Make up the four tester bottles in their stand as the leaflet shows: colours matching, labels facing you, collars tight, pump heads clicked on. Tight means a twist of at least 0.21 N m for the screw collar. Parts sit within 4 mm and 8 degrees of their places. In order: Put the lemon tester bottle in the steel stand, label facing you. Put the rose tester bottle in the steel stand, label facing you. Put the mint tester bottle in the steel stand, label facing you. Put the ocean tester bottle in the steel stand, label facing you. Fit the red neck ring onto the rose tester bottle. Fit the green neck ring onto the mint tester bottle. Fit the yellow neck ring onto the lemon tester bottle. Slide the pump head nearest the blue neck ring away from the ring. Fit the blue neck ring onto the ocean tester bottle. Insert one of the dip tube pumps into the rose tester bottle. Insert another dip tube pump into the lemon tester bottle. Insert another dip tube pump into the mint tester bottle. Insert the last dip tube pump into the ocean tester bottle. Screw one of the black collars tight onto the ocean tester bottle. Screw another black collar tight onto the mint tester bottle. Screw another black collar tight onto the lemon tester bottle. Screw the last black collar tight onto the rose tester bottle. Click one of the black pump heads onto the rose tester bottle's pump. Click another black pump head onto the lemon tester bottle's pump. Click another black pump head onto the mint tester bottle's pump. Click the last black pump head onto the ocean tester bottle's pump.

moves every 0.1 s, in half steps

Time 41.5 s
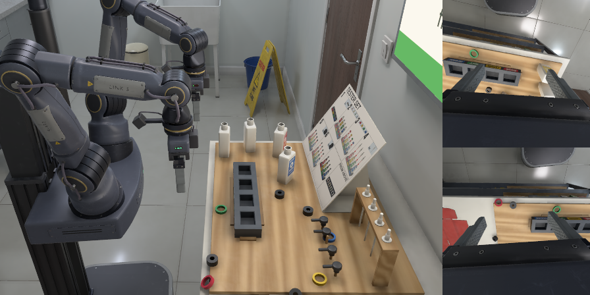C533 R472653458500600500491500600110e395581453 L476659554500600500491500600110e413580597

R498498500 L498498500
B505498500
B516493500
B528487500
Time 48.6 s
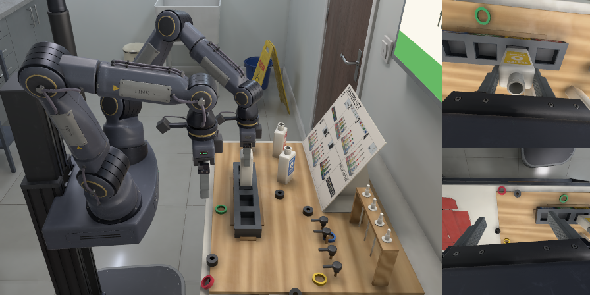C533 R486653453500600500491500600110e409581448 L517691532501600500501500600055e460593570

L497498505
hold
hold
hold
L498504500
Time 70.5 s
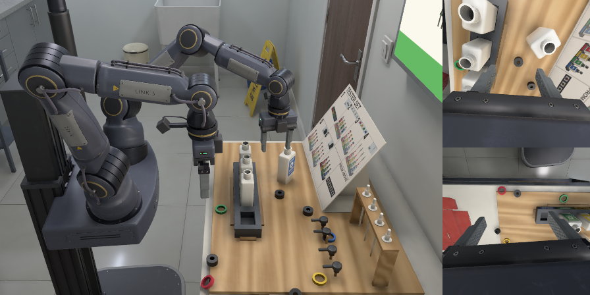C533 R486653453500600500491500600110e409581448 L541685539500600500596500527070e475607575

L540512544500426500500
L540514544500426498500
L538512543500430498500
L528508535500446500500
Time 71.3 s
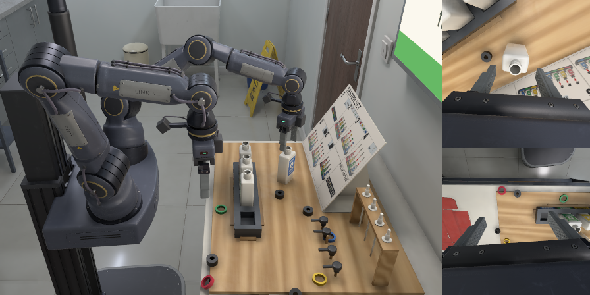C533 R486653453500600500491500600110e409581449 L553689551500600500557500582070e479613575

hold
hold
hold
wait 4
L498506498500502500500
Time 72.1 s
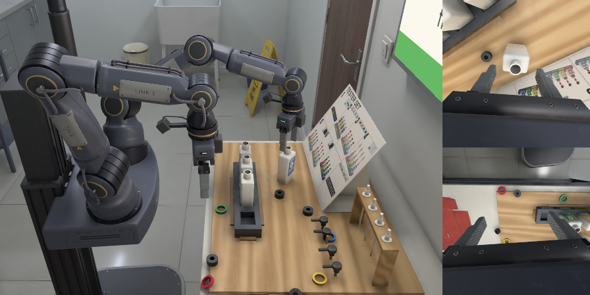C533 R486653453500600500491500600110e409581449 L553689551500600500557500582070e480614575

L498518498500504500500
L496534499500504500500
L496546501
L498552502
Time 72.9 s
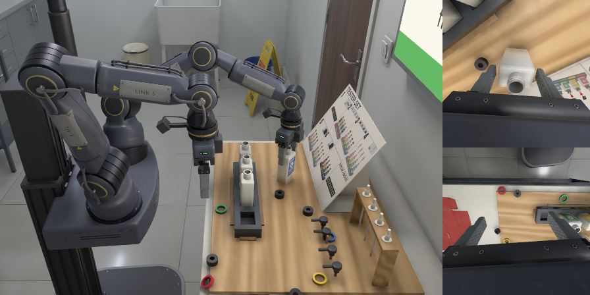C533 R486653453500600500491500600110e409581449 L553703550500600500559500581070e483618574

hold
hold
hold
hold
L498482500500504500500
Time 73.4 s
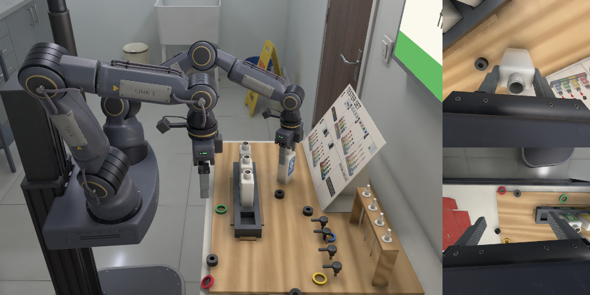C533 R486653453500600500491500600110e409581449 L553703550500600500559500581055e482618574

L496462499500512500500
L490436490500534500500
L483416477500558500500
L473408459500572500500
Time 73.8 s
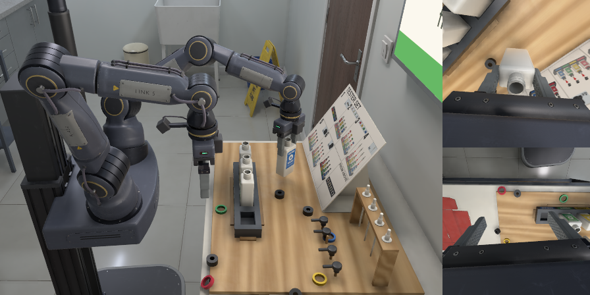C533 R486653453500600500491500600110e409581449 L551691548500600500576500565055e479613575

L461412443500578500500
L455422432500578500500
L451428425500578500500
L446436420500580502500
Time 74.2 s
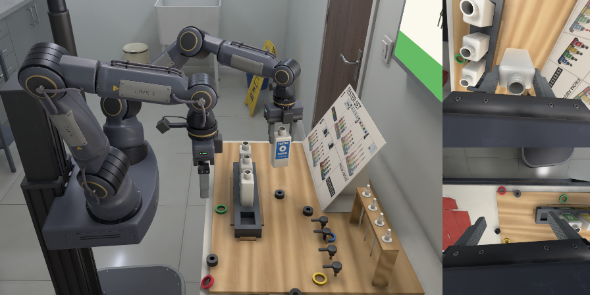C533 R486653453500600500491500600110e409581448 L543674534500600500599500514055e474607572

L443442416500580500500
L443446414500580500500
L443450414500578500500
L442460412500578500500
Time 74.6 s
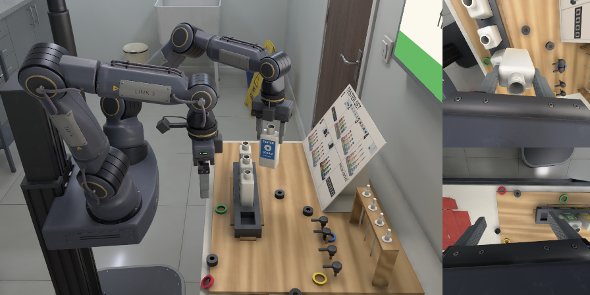C533 R486653453500600500491500600110e409581448 L531663516500600500590500457055e471603566

L441474408500580500500
L444504412500578500500
L446534420500576500500
L459566441500576500500
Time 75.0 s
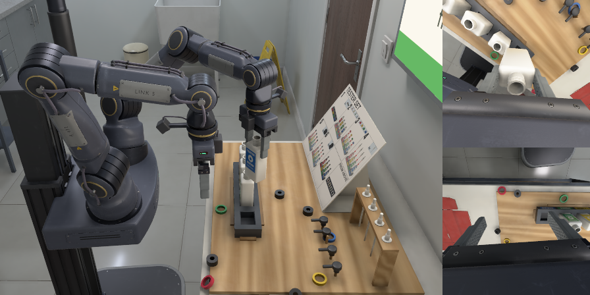C533 R486653453500600500491500600110e409581448 L520663497500600501551500414055e470604557

L473592461498576500500
L486608481498568500500
L492604493500554500500
L494582499500532500500
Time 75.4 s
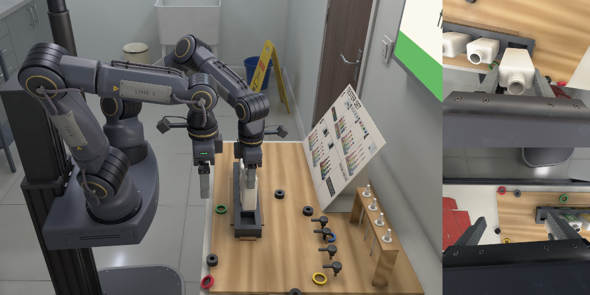C533 R486653453500600500491500600110e409581448 L516684491500600501504501400055e475611555

L496552501
L498522502
L498506502
L498498502500500500500
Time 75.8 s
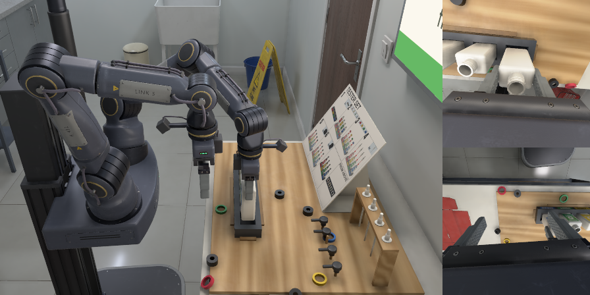C533 R486653453500600500491500600110e409581448 L516691491500600500500500400055e476613555

hold
hold
L498502502
L498508502
L498518502
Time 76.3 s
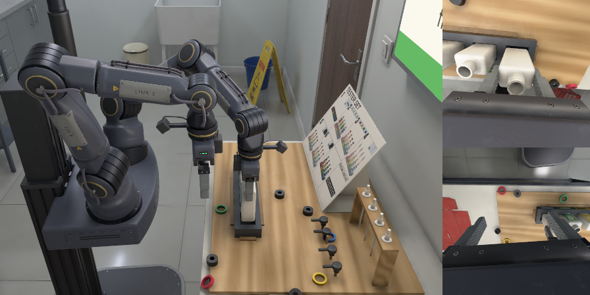C533 R486653453500600500491500600110e409581448 L516693491500600500500500400055e477613555

L498526502
L498530502
L497530503
L497522503
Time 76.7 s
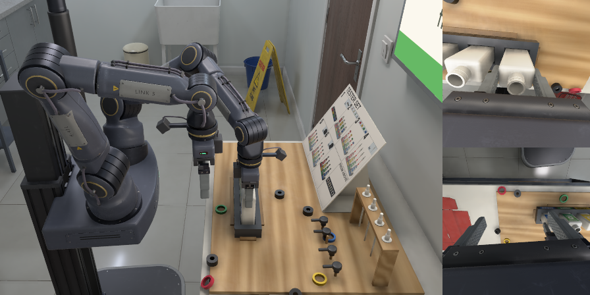C533 R486653453500600500491500600110e409581448 L516699491500600500499500400055e478615555

L498512502
L498504502
hold
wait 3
L499498504
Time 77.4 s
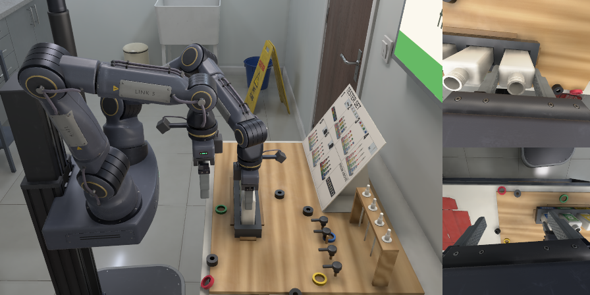C533 R486653453500600500491500600110e409581448 L516700491500600500499500400055e478616555

hold
hold
hold
L498498502500500498512
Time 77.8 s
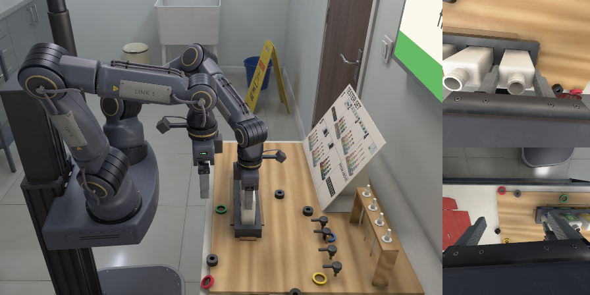C533 R486653453500600500491500600110e409581448 L516700491500600500499500400055e479616555

hold
hold
L497498503502500500500
hold
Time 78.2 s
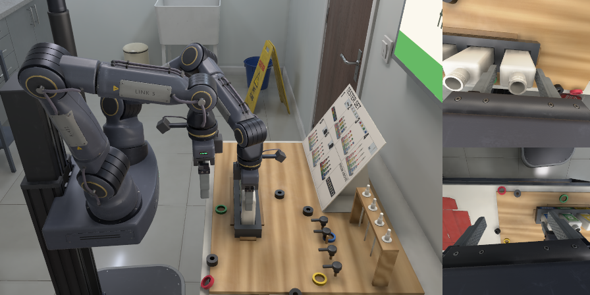C533 R486653453500600500491500600110e409581448 L516700491500600500499500400067e478616555

hold
hold
hold
R498508498498518500500 L498472502
R495520495496536499500 L497446505500494500500
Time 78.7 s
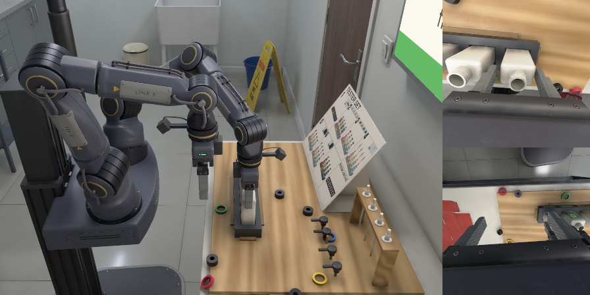C533 R486655452500600499499501600110e409581448 L516697491501600500500500400067e478615555

R492532491494556499500 L494426518500466500500e482466522
R491540488492570500500 L486424538500438500500
R491544488490576502500 L480430560500424500500
R491544488491578504460 L474442577500420500500
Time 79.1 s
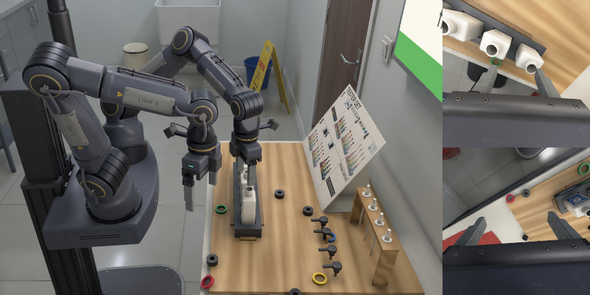C533 R485664450497600494547507588110e412580448 L513682500501600500543500410067e472605562

R491542488493576504460 L472456586500420500500
R489544488493578506460 L470464588500418500500
R489544488493578506500 L470470590500420502500
R489544488493578508460 L469474593500420502500
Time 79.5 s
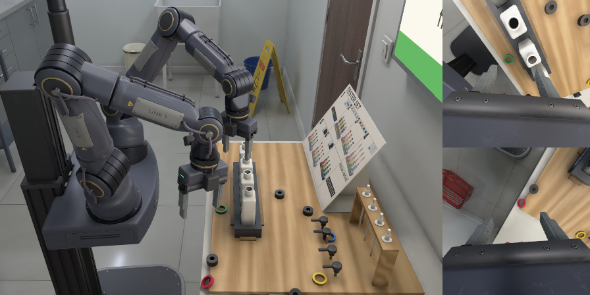C533 R483673447489599493587513548076e418581446 L507675518501600500586499449067e461594575

R490544490495578507464 L469476595500420502500
R490542492495576507500 L469478593500420500500
R490544492498578509500 L469478593500418500500
R490544492500578508500 L469478593500420500500
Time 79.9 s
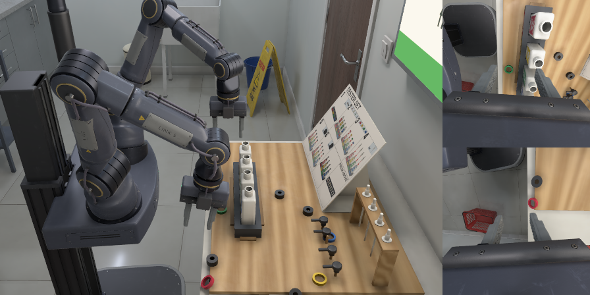C533 R482683445480598500598520494047e427582443 L501670538501600500600499505067e447586586

R492542491500576508500 L470478590500422502500
R492542493502576508500 L469476593500420502500
R492542493504576507500 L469478593500420502500
R492542493504576507500 L469478593500422500500
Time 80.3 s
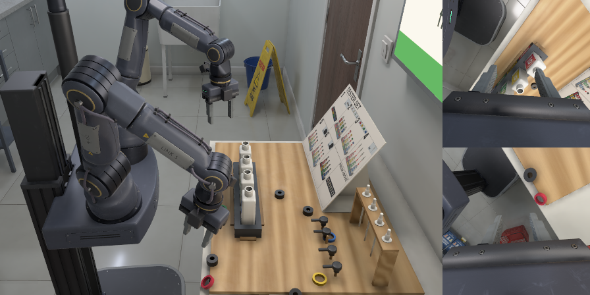C533 R480692443477596514578527444047e433584440 L495666557500600500580500560067e433582594

R495542495504576507500 L469478591500422500500
R497544495506578507500 L469478593500420500500
R498542492507576505500 L470478590500422502500
R498544492509576502500 L469478593500420502500
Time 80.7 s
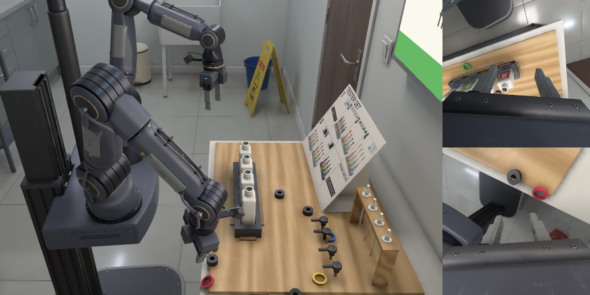C533 R480702441485594529534533412047e438587437 L489661576500600499534501594067e419580600

R498542492509574502500 L469478591502422500500
R500544492509576502500e505516476 L470478588502424500500
R504542491508576500500e503516475 L478484566500442500500
R506542490508576498500 L484490540500464502500
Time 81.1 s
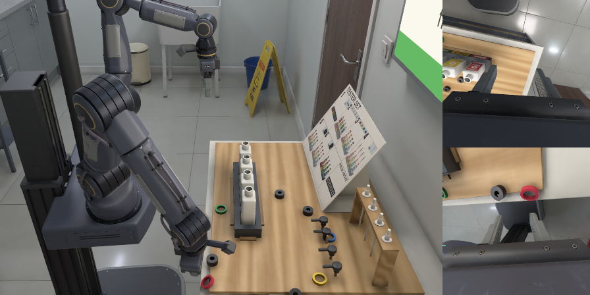C533 R481711439503592539483539410047e440590432 L483658592500600499486501599067e408581603

R508542490507576496500 L492494520500482502500
R510544490507574496500
R510532492505558497500
R507518494503536497500
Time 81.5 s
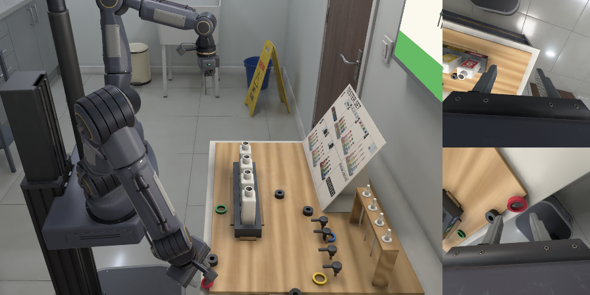C533 R483719438523590537444544429047e441594427 L483657594500600500481500598067e407581603

R504506499502516498500 L498500500
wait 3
R498498500500500500500
hold
L498500498
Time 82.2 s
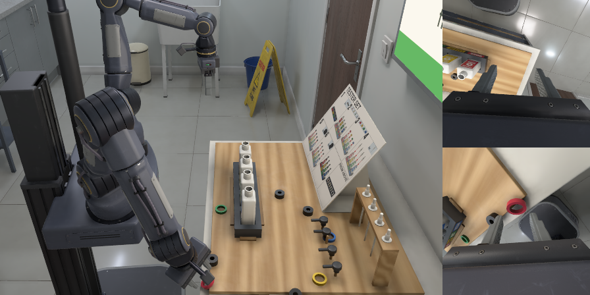C533 R484720437525589537442544432047e441595426 L483657594500600500481500598067e407581603

hold
hold
hold
R504506499498500502500
R508514498497500503500
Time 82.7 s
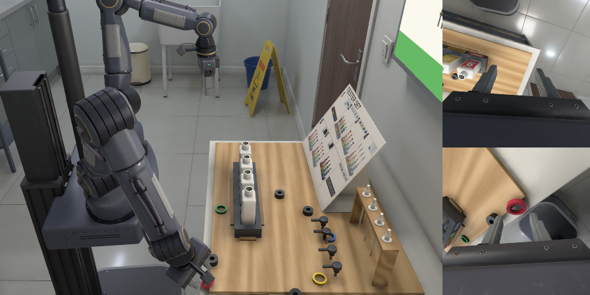C533 R484720437525590536441544432047e442595426 L483657593500600500481500598067e407581603

R512518499
R512516499500500500477
R508512500
R504506499
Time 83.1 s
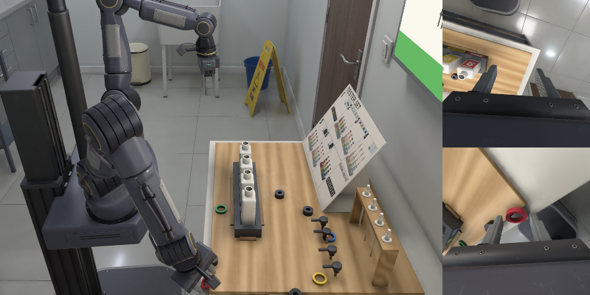C533 R487724437524590536441543432047e445598424 L483658593500600500481500598067e407581603

hold
hold
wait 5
R496498501
hold
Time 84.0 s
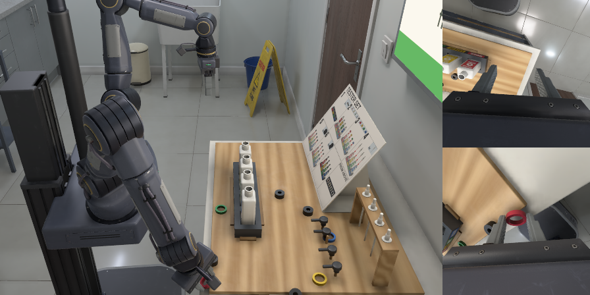C533 R487724437524590536441543431036e446598424 L483658593500600500481500598067e407581603

hold
R498498502
hold
R498496500 L495498505
R498482500500498502500 L484498522500496500500
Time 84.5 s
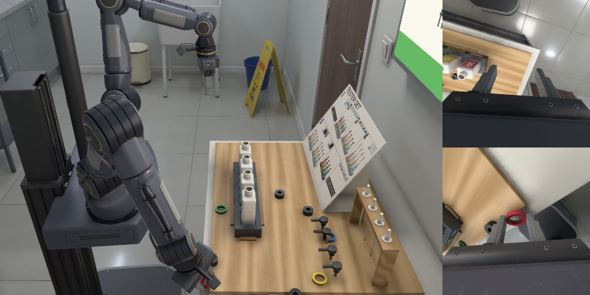C533 R487724437524590536441543431036e445598424 L482657594500600500481500598067e407581603

R499466504498490502500 L471500545500490500500
R500440520499474506500 L454500571500486498500
R500422539498460511500 L446500583500484498500
R504418558497450513500 L454498571500486500500
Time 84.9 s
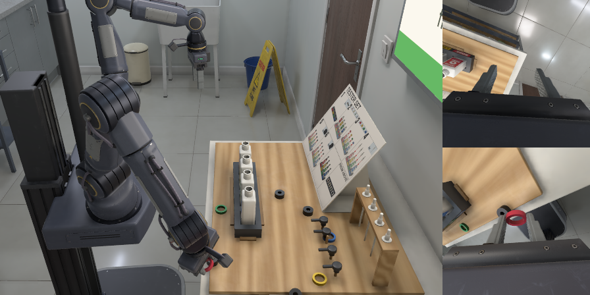C533 R487710443511592538455539419036e443591433 L473657609501600499471501596067e398582604

R508428576495448513500 L471500545500490502500
R513442587495448513500e501488524 L488500519
R516452591495448513500
R517462588494450511500 L498498500
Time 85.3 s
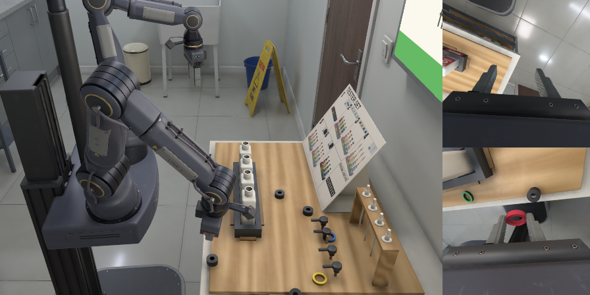C533 R490698461488593534486532406036e442587439 L471658612500600500468500595067e395582604

R517470586494452510500e544498544
R518472590492450510500e553494564
R519470596490448508500e555496574
R521470598490448508500e553500574
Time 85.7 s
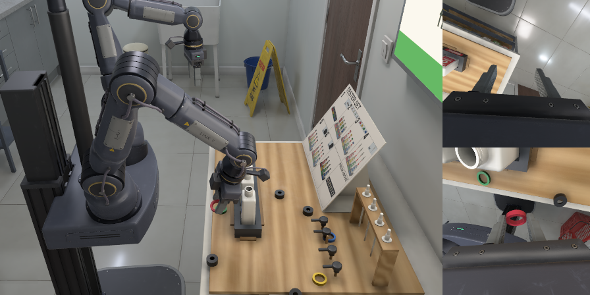C533 R494692480471594519519525405036e452586451 L471657613500600500468500595067e395582604

R521470596489448506500e551506573
R521470598489446506500e547510584
R523470597489446504500e540510602
R525472597486446503500e533514605
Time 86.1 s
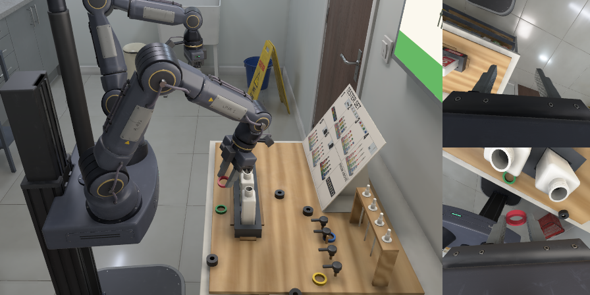C533 R499686501464593498553519418036e462588469 L471657612500600500468500595067e395583604

R527470596486446501500
R526472593486448501500
R529470594488446501500
R528472592487448499500
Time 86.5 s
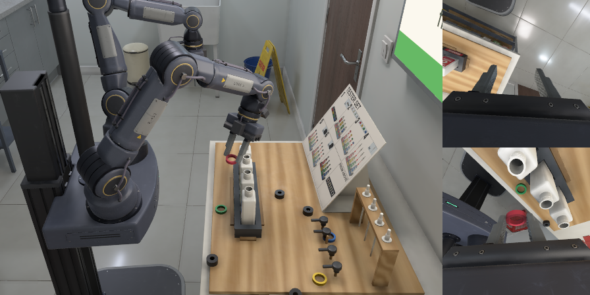C533 R505680521469592475581512443036e467593489 L471657613500600500468500595067e395583604

R529472594487448497500
R531476598487446495500
R533484595487446495500
R533502595488446492500
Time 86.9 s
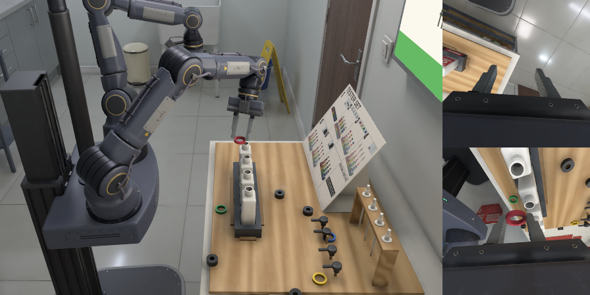C533 R512676542486589456597505478036e470602509 L471657613500600500468500595067e395583604

R532524591490446492500
R524536562492458491500
R514538528494472493500
R507526503499486496500
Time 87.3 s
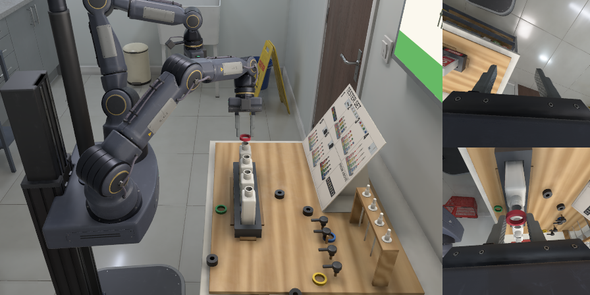C533 R517683554502586450600500504036e469613522 L471658613500600500468500595067e395583604

hold
hold
R498498498
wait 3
R499498494 L499498494
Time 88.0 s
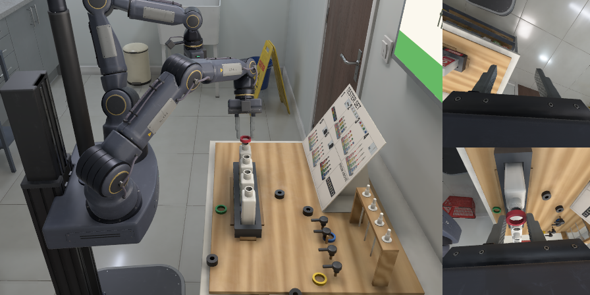C533 R517684554503587450600500505036e469612523 L471658613500600500468500595067e395583604

hold
hold
hold
hold
R498502500504500499500
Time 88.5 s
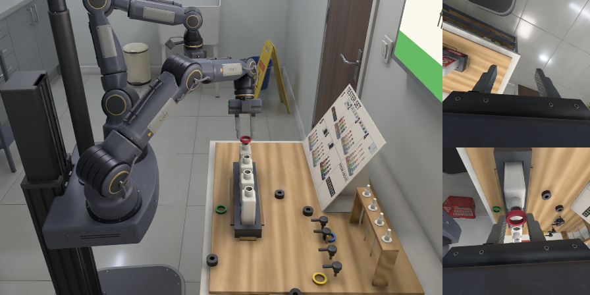C533 R517684553503587450600500505036e469612522 L471657612500600500468500595067e395583604

R497506507512500499500
R497510507514500499500
R498510502
R498512498
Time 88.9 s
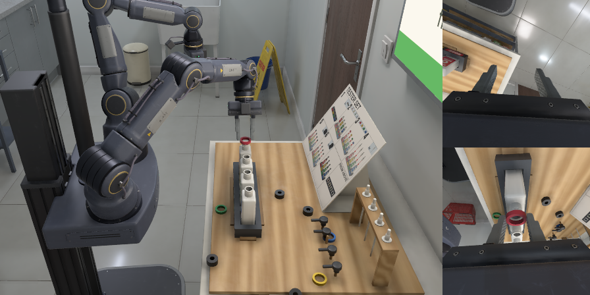C533 R517686554503590456600499505036e469611520 L471657612500600500468500595067e395583604

R498510498
R500510498
R500512498
R500516498
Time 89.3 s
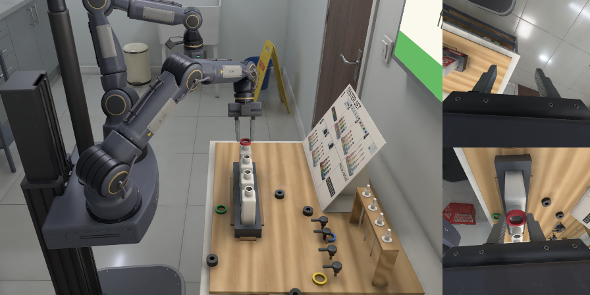C533 R517687555504590456600499505036e469611521 L471657612500600500468500595067e395583604

R500498498
hold
hold
hold
hold
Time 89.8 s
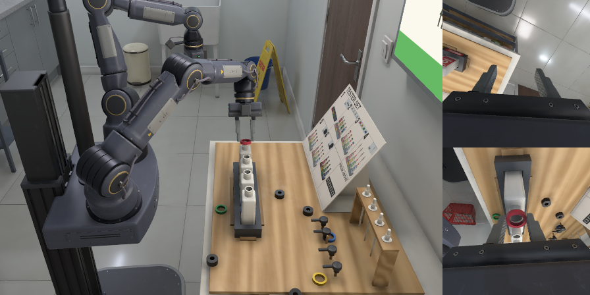C533 R517687555503590456600499505036e469611521 L471657612500600500468500595067e395583604

hold
R497486497
R497476497
R498478498
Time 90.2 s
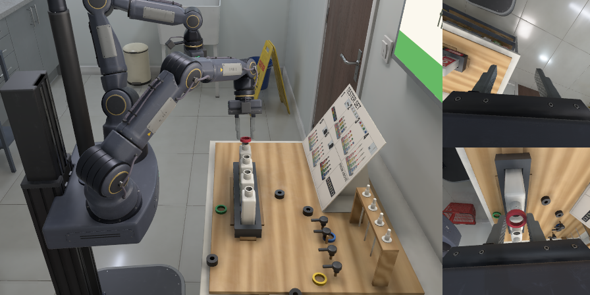C533 R517684554503590456600499505036e469610520 L471657612500600500468500595067e395583604

hold
hold
hold
R497502497508500500500
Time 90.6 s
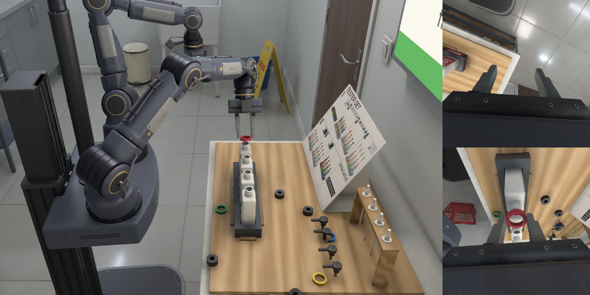C533 R517684555503590457600499505036e469610520 L471657612500600500468500595067e395583604

R497504497523500501500
R499506496535500503500
R500506498539500502500
R498506498529500502500
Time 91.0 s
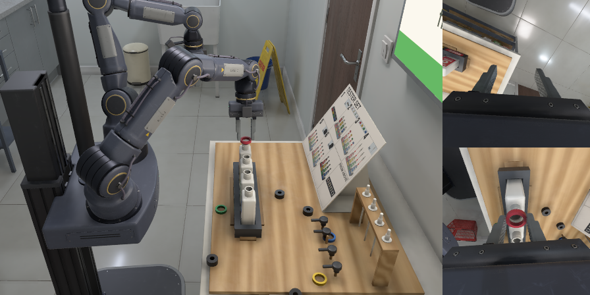C533 R517685554502598479600499505036e470603510 L471657612500600500468500595067e395583604

R496508501515500501500
R498510500
R498510498
R499510496
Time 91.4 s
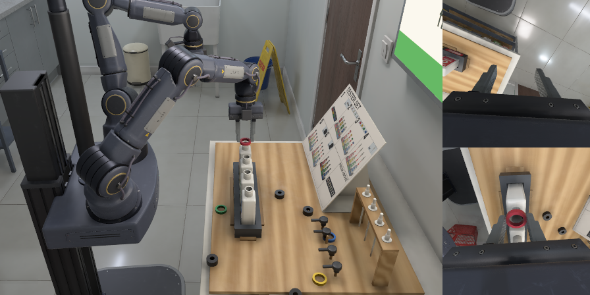C533 R517687555502598482600499505036e470602507 L471657612500600500468500595067e395583604

R499514496
R500498498
hold
hold
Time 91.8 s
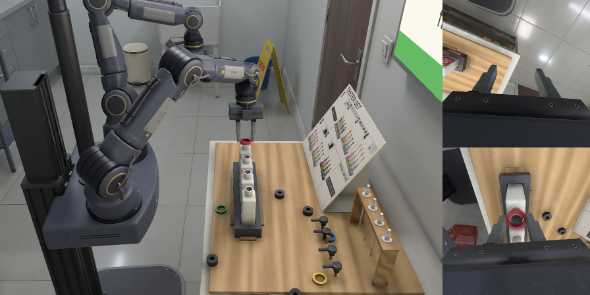C533 R517687555501598482600499505036e470602508 L471658612500600500468500595067e395583604

R497498497
hold
hold
R499486496
R497474497
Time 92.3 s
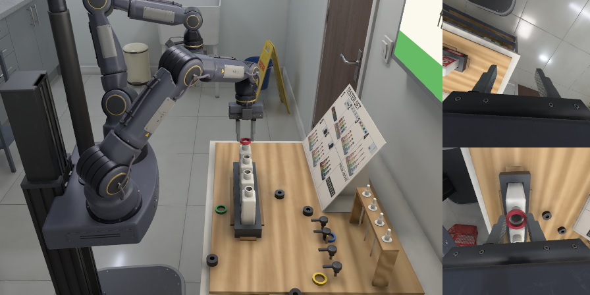C533 R517685554502598482600499505036e470602507 L471657612500600500468500595067e395583604

R498478498
R498492498
hold
hold
R498500498506500501500
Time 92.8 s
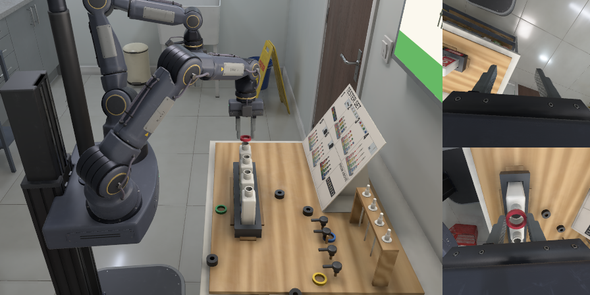C533 R517684555502598482600499505036e469601507 L471657612500600500468500595067e395583604

R498502498515500501500
R499504496518500500500
R499504496520502500500
R498504498516502501500
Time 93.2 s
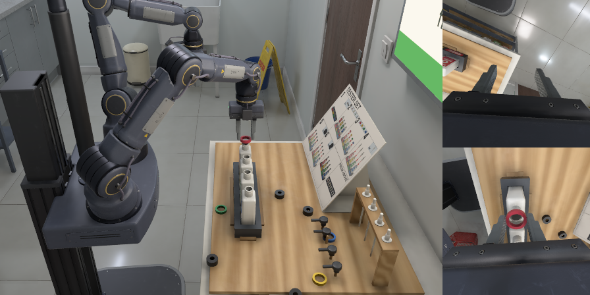C533 R517685555501600494600499505036e470599501 L471657612500600500468500595067e395583604

R500506498508500500500
R500510498
R498512498
R498510498
